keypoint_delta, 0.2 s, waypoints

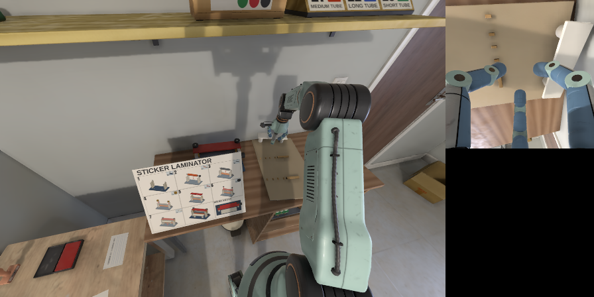R 296 578 634, 2 99 15, 47 -14 87, 41, tips 0 -28 147, 25 14 147, -25 15 147. Base. Camera 715, 0 72 69, 100 0 0

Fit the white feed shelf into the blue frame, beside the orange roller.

R539528494518498479481507483t500500500i500500500m500500500 B500500500
